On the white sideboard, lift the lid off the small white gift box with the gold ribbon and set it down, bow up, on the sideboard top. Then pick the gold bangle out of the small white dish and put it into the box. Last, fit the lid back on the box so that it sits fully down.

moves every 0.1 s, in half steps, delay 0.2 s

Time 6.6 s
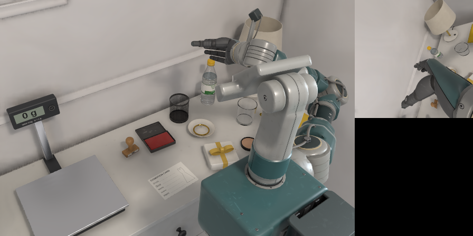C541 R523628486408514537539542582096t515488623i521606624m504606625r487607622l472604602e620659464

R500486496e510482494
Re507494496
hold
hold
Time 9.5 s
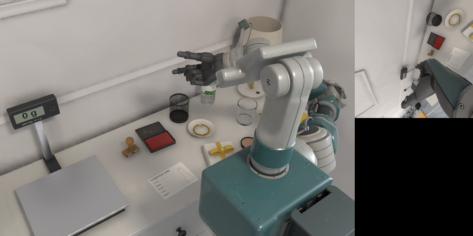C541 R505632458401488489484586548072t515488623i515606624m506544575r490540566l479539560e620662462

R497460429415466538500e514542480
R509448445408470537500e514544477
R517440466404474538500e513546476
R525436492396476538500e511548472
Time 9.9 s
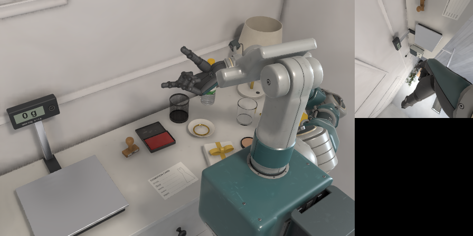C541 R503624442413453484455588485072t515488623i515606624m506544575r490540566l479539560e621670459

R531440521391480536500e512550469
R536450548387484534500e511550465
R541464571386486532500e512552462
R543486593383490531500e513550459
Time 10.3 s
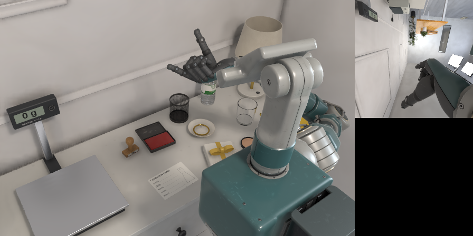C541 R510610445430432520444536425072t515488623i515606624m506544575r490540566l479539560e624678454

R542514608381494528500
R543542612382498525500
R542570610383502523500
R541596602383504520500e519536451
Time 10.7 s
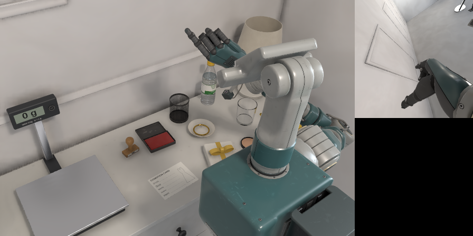C541 R520611468440457568450453427072t515488623i515606624m506544575r490540566l479539560e627687446

R540618588387506518500e518536449
R539634568391510513500e521528450
R539644544396512510500e525520452
R537646522401512507500e526514454
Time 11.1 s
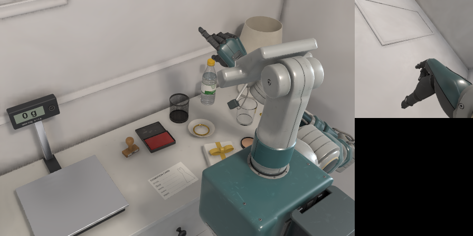C541 R529635490444516581460409491072t515488623i515606624m506544575r490540566l479539560e632694436

R537644503406510503500e524510455
R536636483413510499500e523504458
R536624466421512497500e524502462
R534608456427510495500e521500466
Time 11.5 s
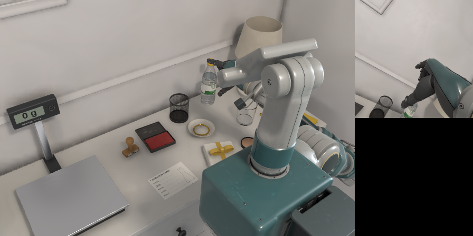C541 R538669493447565554466425557072t515488623i515606624m506544575r490540566l479539560e636698426

R533594450436508495500
R530580449444508492500
R526566451451508493500
R523552453459506494500
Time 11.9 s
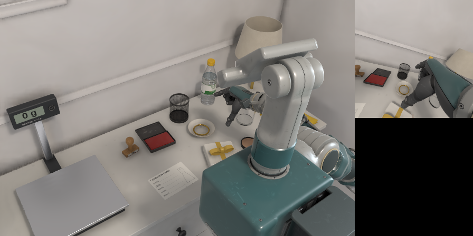C541 R546692482452586517471465589072t515488623i515606624m506544575r490540566l479539560e640699418

R519538458466504495500
R514528466474502495500
R510518478484502496500
R504510488492500498500
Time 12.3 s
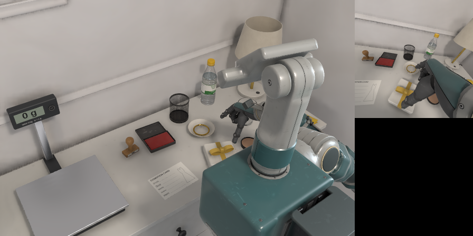C541 R551703472455589493474494596072t515488623i515606624m506544575r490540566l479539560e643698413

hold
hold
hold
hold
R498498497
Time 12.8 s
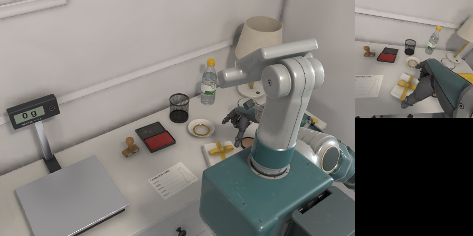C541 R552705469456589488474500597072t515488623i515606624m506544575r490540566l479539560e644697412

R497498495
hold
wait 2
R497502499t500506502i500495502
R497506502t500511502i500489502
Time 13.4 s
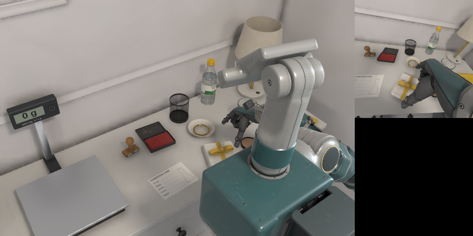C541 R552705469456589488474500597072t515488623i515606624m506544575r490540566l479539560e644697412

R497510502t500511501i500489501
R497512502t500511500i500488500
R497512502t500509499i500490499
R498512504t500510500i500488500
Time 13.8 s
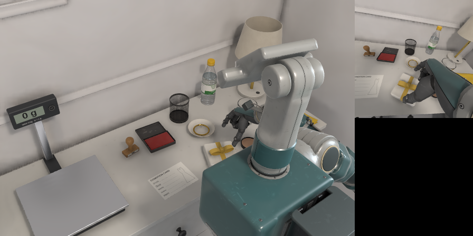C541 R551707470456589488474500596054t515499625i515594626m506544575r490540566l479539560e644698412

R498514504t500512500i500488500
R497516502t500512500i500495500
R495516503t500509500i500495500
R496516505t500500499i500496500
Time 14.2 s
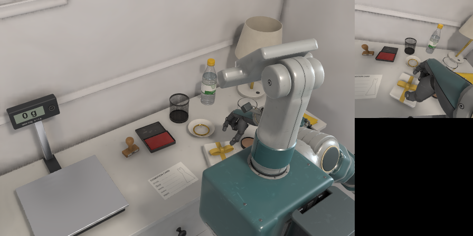C541 R551710471456589488474500596034t515512625i515579625m506544575r490540566l479539560e643699411

R496514505t501510499i501484498m500500498r500500498l500500498
R498512504t500502500i500498500m500500499r500499500l500500499
R497512502t500511499i500491499m500500499r500500499
R497512502t499497501i499506501m500500501r500500501l500500501
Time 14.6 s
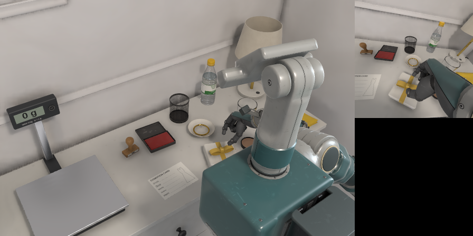C541 R550713472456589488474500596020t516521624i516569625m506544573r490540565l479539559e643700411

R497510502t499497500
R498508501
R498506501t500498500
R497506499
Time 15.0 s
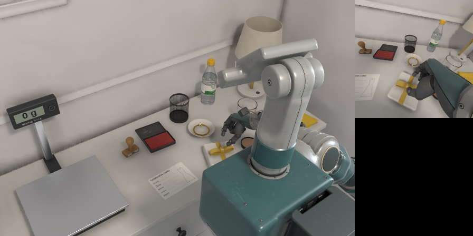C541 R550716473456589488474500596023t515521624i515573625m506544574r490540566l479539559e642700410

R497506499499500498500
hold
R499502498
R499500498
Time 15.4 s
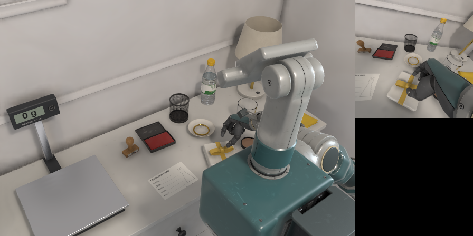C541 R550717474457589488474500597024t515519624i515574626m506544574r490540566l479539559e642701410

hold
hold
R495514496500502500500
R493530493
R492534491501502502500
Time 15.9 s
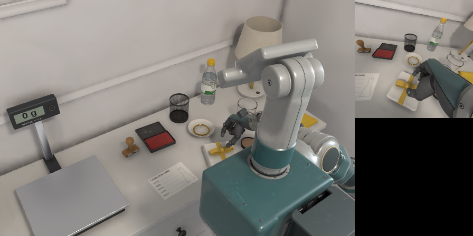C541 R550717474457589488474501597024t515519624i515574626m506544574r490540566l479539559e642701410

R493532493
R492528495
R492522495
R496512498
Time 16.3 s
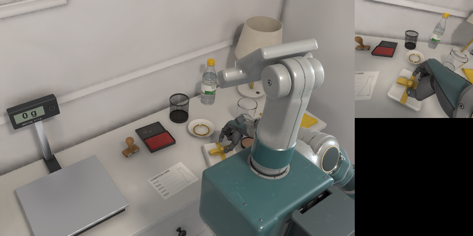C541 R548724473456589489475500597024t515519624i515574626m506544574r490540566l479539560e640704406

hold
hold
hold
R498502497
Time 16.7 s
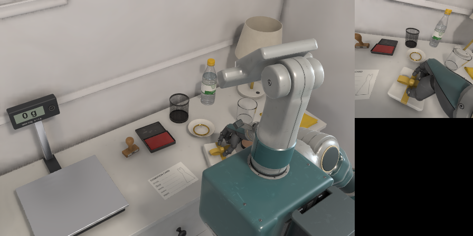C541 R548727473456589489475500597024t515519624i515574626m506544574r490540566l479539560e639705405

R498506497
R498510497
R501510497
R501510497
R499510498
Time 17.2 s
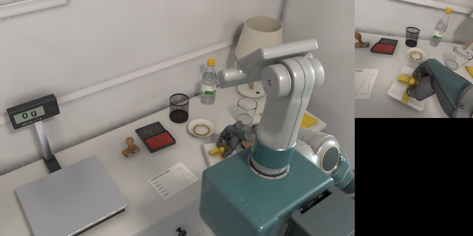C541 R548729472456589489475500597024t515519624i515574626m506544574r490540566l479539560e639705404

R499500498
R499498498
hold
hold
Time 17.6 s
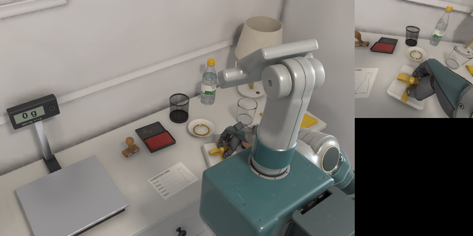C541 R548730472456589488475500597024t515520624i515574626m506544574r490540566l479539560e639705404

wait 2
R497498499
R496498500t500503500i500497500
Rt500506500i500495500
Ri500495500
Rt500505500i500495500
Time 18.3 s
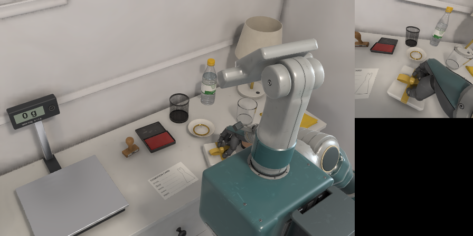C541 R547730472456589489475500597023t515520624i515574626m506544574r490540566l479539560e639706404

Rt500504500i500494500
R499498498t500504500i500494500
Rt500504500i500494500
Rt500504500i500494500
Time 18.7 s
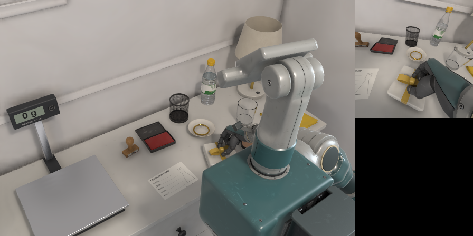C541 R547730473456589489475500597014t515527624i515567626m506544574r490540566l479539560e639706404

Rt499504500i500494500
Rt500504500i501494500
Rt500501499i500497499
Rt501505499i501494498m500500499r500500499l500500499
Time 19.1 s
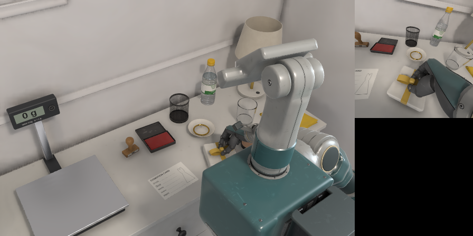C541 R547729473456589489475500597006t515531625i515560626m506544574r490540566l479539560e639706404

Rt501510497i502490496m500500497r500500497l500500497
Rt501511497l501500497
Rt501512497i502490497m500500497r500500497
Rt501511497i501490497m500500497r500500497l501501498
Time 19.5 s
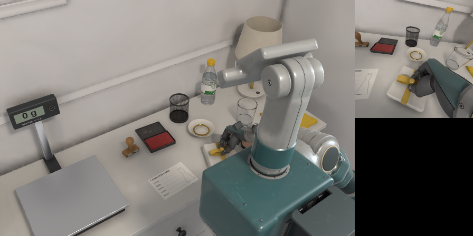C541 R547729473456589489475500597005t515531624i516558626m506544573r490540565l478539558e639706404

Rm500500497l501501498
Ri501489496m500500497r500500497l500500498
Rm500500497r500500497l500500498
hold
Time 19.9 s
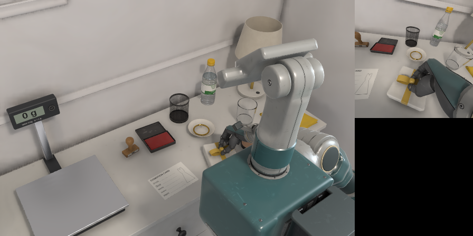C541 R547729473456589489475500597004t515532624i516559626m506544569r490540561l479540555e639706404

Rm500500497r500501497l500501498
R499498498
R499486498m500500497l500501498
R499474498m500501498r499501499
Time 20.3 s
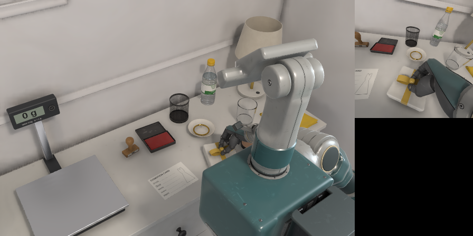C541 R547729473456589489475500597004t515532624i516558626m506544565r491541558l479540552e639706404

R498468497
R498466497499500498500
R499462498r500502499l500501500
R493456497
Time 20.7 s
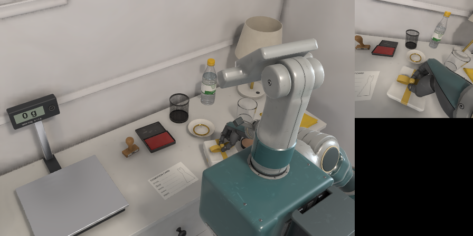C541 R547724473456589489475500597004t515532624i516558626m506545563r490542556l478541551e639705406

R464460491500494500500
R431470483500486500500
R408484479500482500500
R398496478500480500500
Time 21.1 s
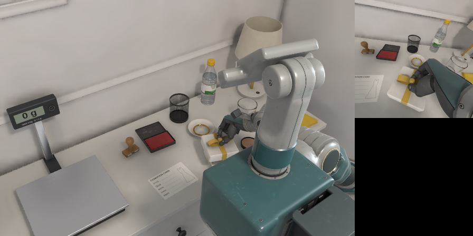C541 R542716472457589487472501596004t515532624i516558626m506545563r490543556l478542551e638703413

R395500478500480500500
R397502476500480500500
R397502474501480502500
R397500474501480502500
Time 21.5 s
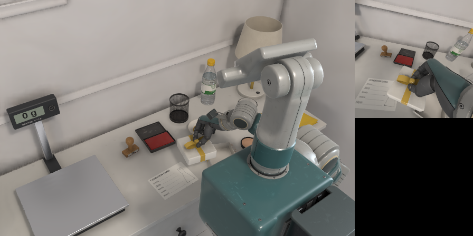C541 R520715467460589481458501591004t515532624i516558626m506545563r490543556l478542551e623708427

R396500475501480502500
R397500476500480500500
R397502476500480500500
R398502475500482500500
